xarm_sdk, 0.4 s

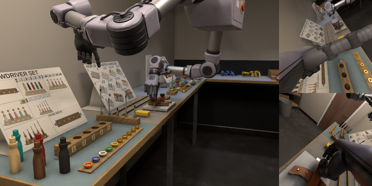R 365 -164 921, 0 0 -100, -24 97 0, 37, tips 15 21 124, 23 73 125, 5 73 125, -11 40 66, -27 38 60. L 390 329 1122, -9 15 -99, -49 85 17, 76, tips 122 -1 32, 30 -143 97, 5 -40 64, -11 -38 59, -27 -36 55. Base. Camera -260 1040 1196, 51 -84 -18, -86 -52 0
right.set_servo_cartesian([364.5, -163.6, 920.9, 179.9, 0.1, -165.9])
right.set_gripper_position(325)
right.move_thumb(14.6, 21.2, 124.1)
right.move_index(22.8, 73.1, 125.4)
right.move_middle(5.0, 72.8, 125.5)
right.move_ring(-11.3, 40.2, 65.7)
right.move_little(-27.1, 37.9, 59.7)
left.set_servo_cartesian([390.2, 329.3, 1122.4, 170.1, -0.2, -150.1])
left.set_gripper_position(672)
left.move_thumb(121.9, -0.6, 31.8)
left.move_index(30.3, -142.9, 97.1)
left.move_middle(5.0, -40.2, 63.7)
left.move_ring(-11.2, -37.8, 59.0)
left.move_little(-26.7, -35.6, 54.7)
base.move(0.0, 0.0, 0.0)

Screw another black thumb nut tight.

right.set_servo_cartesian([364.5, -163.7, 921.0, 180.0, 0.1, -165.9])
right.set_gripper_position(206)
right.move_thumb(14.6, 27.9, 124.1)
right.move_index(22.5, 65.0, 125.4)
right.move_middle(5.0, 63.7, 125.5)
right.move_ring(-11.6, 40.4, 65.0)
right.move_little(-26.9, 38.0, 59.7)
left.move_thumb(122.3, -1.1, 32.2)
left.move_index(30.8, -143.0, 97.0)
left.move_middle(5.0, -39.9, 64.5)
left.move_ring(-10.9, -37.1, 58.6)
left.move_little(-26.9, -34.8, 55.3)
